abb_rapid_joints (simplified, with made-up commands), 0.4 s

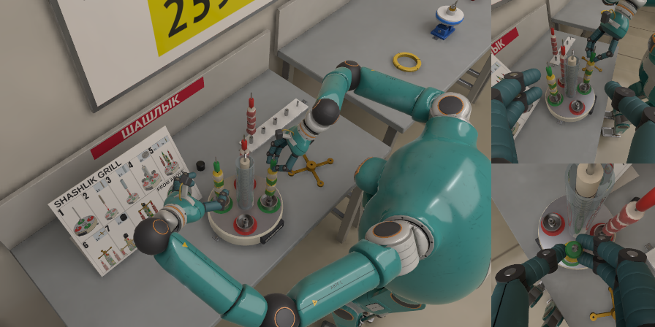R joints 90 29 -52 116 -117 93 -40, 420 87 283, 41 36 -84, 72 -70 5, 9, tips 0 -15 145, 12 11 146, -12 11 146. L joints 68 83 -25 69 -35 97 -153, 472 346 451, 9 -88 -47, -100 -10 0, 73, tips 0 45 146, 12 -44 147, -12 -44 147. Torso joints 473. Base. Camera 91 804 1334, 31 -51 -80, -86 -51 0
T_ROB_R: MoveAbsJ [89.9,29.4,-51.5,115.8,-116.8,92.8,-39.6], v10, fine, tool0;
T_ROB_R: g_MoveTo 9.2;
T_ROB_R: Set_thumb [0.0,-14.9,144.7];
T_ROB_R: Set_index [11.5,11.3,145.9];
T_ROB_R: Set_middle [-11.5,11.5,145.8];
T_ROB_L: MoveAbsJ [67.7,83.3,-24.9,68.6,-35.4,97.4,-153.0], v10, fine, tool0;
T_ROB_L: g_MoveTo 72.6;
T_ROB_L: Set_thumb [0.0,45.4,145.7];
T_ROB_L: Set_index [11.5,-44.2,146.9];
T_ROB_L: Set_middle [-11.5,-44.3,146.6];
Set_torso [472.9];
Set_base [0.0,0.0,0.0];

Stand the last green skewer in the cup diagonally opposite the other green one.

T_ROB_R: MoveAbsJ [89.2,29.3,-52.2,115.7,-117.7,92.2,-39.8], v20, fine, tool0;
T_ROB_R: g_MoveTo 0.0;
T_ROB_R: Set_thumb [0.0,-3.9,140.7];
T_ROB_R: Set_index [11.5,4.4,143.1];
T_ROB_R: Set_middle [-11.5,5.2,143.0];
T_ROB_L: g_MoveTo 73.1;
T_ROB_L: Set_thumb [0.0,45.6,145.7];
T_ROB_L: Set_index [11.5,-44.5,146.9];
T_ROB_L: Set_middle [-11.5,-44.6,146.6];
